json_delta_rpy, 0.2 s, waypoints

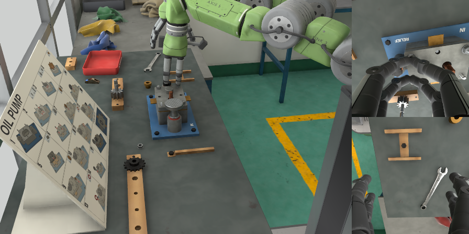R 444 -433 111, 0 0 -100, 100 1 0, 126, tips 18 -74 147, 18 74 146, -18 74 147, -18 -75 147. L 477 -167 94, 10 -2 -100, 18 98 0, 0, tips 18 6 146, 18 -7 146, -18 -6 145, -18 5 146. Base. Camera 584 834 606, -10 -84 -54, -99 12 -2

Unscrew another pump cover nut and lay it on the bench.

{"right": {"position": {"x": 0.0, "y": 0.2, "z": 0.1}, "thumb": {"thumb_x": 0.0, "thumb_y": -0.2, "thumb_z": -0.9}, "index": {"index_x": 0.0, "index_y": -0.4, "index_z": 0.2}, "middle": {"middle_x": 0.0, "middle_y": 0.9, "middle_z": 0.2}, "ring": {"ring_x": 0.0, "ring_y": 0.1, "ring_z": 0.1}}, "left": {"position": {"x": -1.2, "y": -2.5, "z": -0.9}, "rotation": {"roll": 0.0, "pitch": 0.1, "yaw": -11.8}, "thumb": {"thumb_x": 0.0, "thumb_y": 4.0, "thumb_z": 0.5}, "index": {"index_x": 0.0, "index_y": -3.0, "index_z": -0.5}, "middle": {"middle_x": 0.0, "middle_y": -4.5, "middle_z": 0.5}, "ring": {"ring_x": 0.0, "ring_y": 5.0, "ring_z": 0.5}}, "base": {"forward": 0.0, "left": 0.1, "turn_left": 0.0}}
